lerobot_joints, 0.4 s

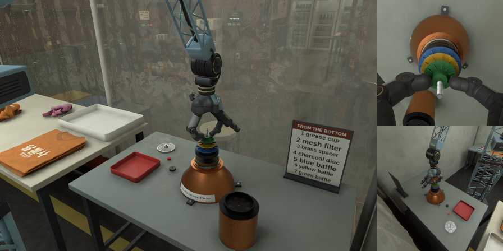R joints 68 60 23 96 -40 32 25, 487 -539 228, 0 0 -100, 69 -72 0, 26, tips 0 -25 158, 30 123 159, 0 24 160, -30 123 158. Torso joints 788. Camera -402 -689 693, 88 22 -42, 22 -97 -3
{"j1.pos": 68.0, "j2.pos": 60.5, "j3.pos": 22.7, "j4.pos": 96.2, "j5.pos": -40.1, "j6.pos": 31.6, "j7.pos": 25.2, "grip.pos": 17, "thumb_x.pos": 0.0, "thumb_y.pos": -25.4, "thumb_z.pos": 157.9, "index_x.pos": 30.3, "index_y.pos": 122.6, "index_z.pos": 158.9, "middle_x.pos": 0.0, "middle_y.pos": 23.5, "middle_z.pos": 159.9, "ring_x.pos": -30.3, "ring_y.pos": 123.4, "ring_z.pos": 158.3, "t1.pos": 788.3}

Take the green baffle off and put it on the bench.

{"j1.pos": 67.6, "j2.pos": 61.6, "j3.pos": 22.1, "j4.pos": 95.5, "j5.pos": -40.2, "j6.pos": 31.0, "j7.pos": 25.3, "grip.pos": 17, "thumb_x.pos": 0.0, "thumb_y.pos": -25.4, "thumb_z.pos": 157.9, "index_x.pos": 30.3, "index_y.pos": 125.6, "index_z.pos": 155.9, "middle_x.pos": 0.0, "middle_y.pos": 23.3, "middle_z.pos": 159.4, "ring_x.pos": -30.3, "ring_y.pos": 125.0, "ring_z.pos": 157.2, "t1.pos": 788.2}
